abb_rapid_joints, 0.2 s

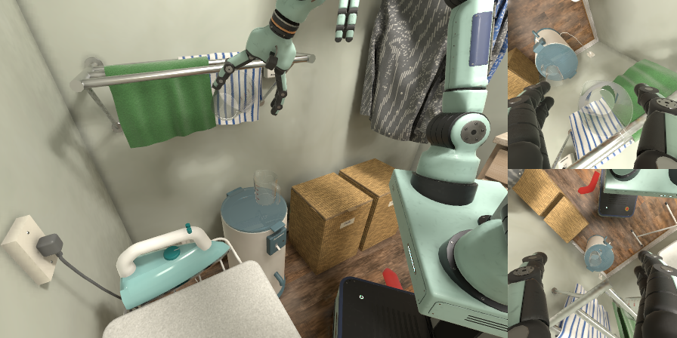R joints -16 4 0 68 -81 148 -141, 432 -310 1389, 0 0 -100, 0 100 0, 152, tips 0 -92 177, 15 90 178, -15 90 178. L joints -6 23 36 87 -63 69 -128, 652 24 1265, 53 -18 -83, 81 42 42, 147, tips 0 86 177, 15 -84 179, -15 -83 178. Torso joints 512. Camera 423 613 1425, 30 -79 -53, -94 -33 -4
T_ROB_R: MoveAbsJ [-15.7,3.6,0.5,68.4,-80.7,147.6,-140.9], vmax, fine, tool0;
T_ROB_R: g_MoveTo 152.3;
T_ROB_R: Set_thumb [0.0,-91.8,176.7];
T_ROB_R: Set_index [15.2,90.1,178.2];
T_ROB_R: Set_middle [-15.2,90.1,178.2];
T_ROB_L: MoveAbsJ [-5.6,22.6,35.5,86.8,-63.3,68.8,-127.6], vmax, fine, tool0;
T_ROB_L: g_MoveTo 146.9;
T_ROB_L: Set_thumb [0.0,85.9,176.9];
T_ROB_L: Set_index [15.2,-83.5,178.6];
T_ROB_L: Set_middle [-15.2,-83.5,178.4];
Set_torso [511.7];

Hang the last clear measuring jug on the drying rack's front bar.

T_ROB_R: MoveAbsJ [-15.6,3.6,0.5,68.3,-80.6,147.5,-140.9], vmax, fine, tool0;
T_ROB_L: MoveAbsJ [-2.8,18.7,36.2,96.7,-59.9,62.9,-120.9], vmax, fine, tool0;
T_ROB_L: g_MoveTo 152.3;
T_ROB_L: Set_thumb [0.0,89.7,177.4];
T_ROB_L: Set_index [15.2,-90.4,178.7];
T_ROB_L: Set_middle [-15.2,-90.0,177.9];
